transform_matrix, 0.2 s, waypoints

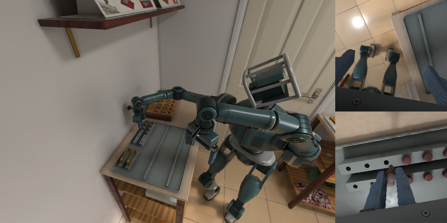R 473 -575 100, 0 -1 -100, -80 -61 0, 16. L 480 -34 359, 0 0 -100, 0 -100 0, 110. Base. Camera 814 199 854, -48 -63 -60, -79 61 -1
right matrix: 0.606 -0.796 0.000 0.473 -0.796 -0.606 -0.005 -0.575 0.005 0.003 -1.000 0.100; gripper: 0.016
left matrix: 1.000 0.001 -0.001 0.480 0.001 -1.000 -0.001 -0.034 -0.001 0.001 -1.000 0.359; gripper: 0.110
base: 0.000 0.000 0.000

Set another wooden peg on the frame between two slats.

right matrix: 0.549 -0.836 0.000 0.429 -0.836 -0.549 -0.006 -0.594 0.005 0.003 -1.000 0.107; gripper: 0.000
left matrix: 1.000 0.001 0.000 0.480 0.001 -1.000 0.000 -0.034 0.000 0.000 -1.000 0.359
